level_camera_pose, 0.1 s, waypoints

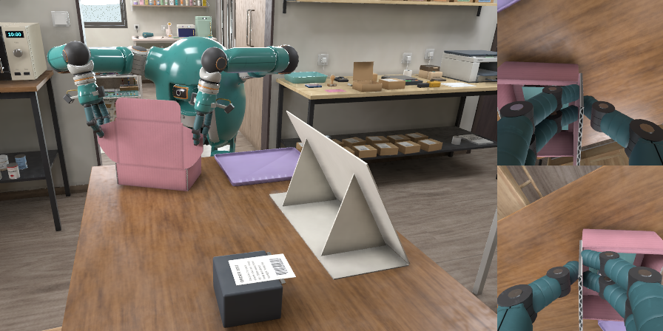R -443 369 1153, 22 97 -10, 10 8 99, 0, tips 0 -6 145, 12 8 146, -12 7 146. L -144 373 1106, -22 97 -3, -15 -6 -99, 0, tips 0 7 144, 12 -6 146, -12 -6 146. Base. Camera 545, 1 38 93, 100 -2 0
R389592538522597490510508599000t500500500i500500500m500500500 L464593526478597497485494401000t500500500i500500500m500500500 B500500500

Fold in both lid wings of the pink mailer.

R388593538522597490513507599000t500531478i500475486m500476487 L463593526477597496484493401000t500471480i500525485m500526485
